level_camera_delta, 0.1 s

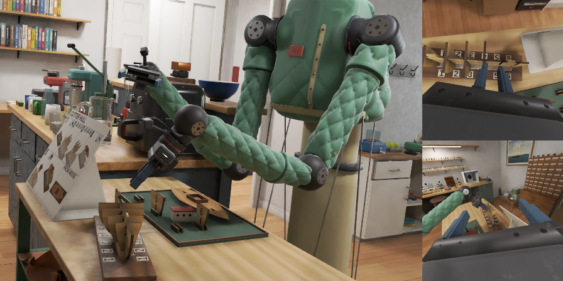R -231 71 1613, -2 7 -100, -99 -15 1, 110. L -164 313 1216, -61 79 -9, -14 1 99, 22. Base. Camera 466, 1 15 99, 100 -9 0

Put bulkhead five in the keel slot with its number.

R500500500500500500500 L506496526501520500510
